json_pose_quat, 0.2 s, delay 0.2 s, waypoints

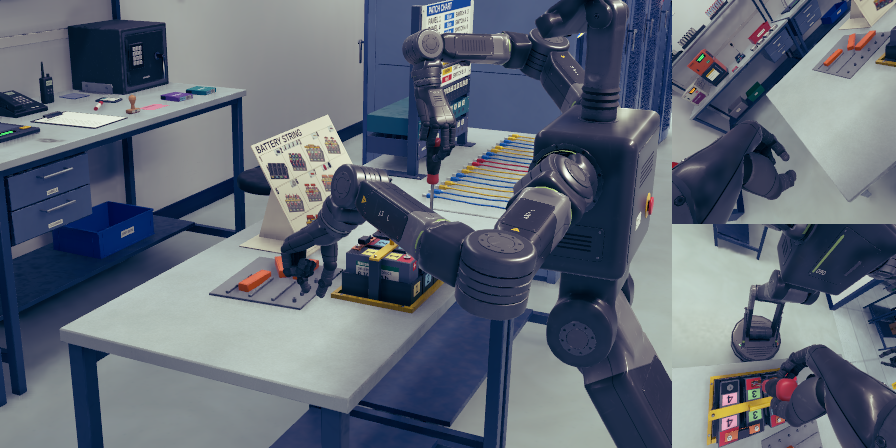R 376 -224 308, 24 -19 -95, -74 59 -31, 28, tips 15 27 124, 23 69 125, 6 71 125, -10 41 63, -21 39 57. L 366 371 201, 0 0 -100, -99 17 0, 6, tips 16 -32 124, 16 -62 126, 6 -43 74, -10 -40 66, -22 -39 59. Base. Camera -306 1658 792, 42 -85 -31, -90 -44 0
{"right": {"position": [0.376, -0.224, 0.308], "rotation": [0.069, -0.429, 0.890, -0.141], "gripper": 0.028, "thumb": [0.015, 0.027, 0.124], "index": [0.023, 0.069, 0.125], "middle": [0.006, 0.071, 0.125], "ring": [-0.010, 0.041, 0.063], "little": [-0.021, 0.039, 0.057]}, "left": {"position": [0.366, 0.371, 0.201], "rotation": [0.002, 0.646, -0.764, 0.000], "gripper": 0.006, "thumb": [0.016, -0.032, 0.124], "index": [0.016, -0.062, 0.126], "middle": [0.006, -0.043, 0.074], "ring": [-0.010, -0.040, 0.066], "little": [-0.022, -0.039, 0.059]}, "base": [0.000, 0.000, 0.000]}

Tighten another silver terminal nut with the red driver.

{"right": {"position": [0.378, -0.223, 0.308], "rotation": [0.001, 0.012, 0.988, -0.157], "gripper": 0.014, "thumb": [0.016, 0.039, 0.120], "index": [0.023, 0.061, 0.123], "middle": [0.006, 0.061, 0.122], "ring": [-0.010, 0.042, 0.058], "little": [-0.021, 0.040, 0.053]}, "left": {"rotation": [0.002, 0.646, -0.763, 0.000], "gripper": 0.005, "thumb": [0.015, -0.032, 0.124], "little": [-0.021, -0.039, 0.059]}}
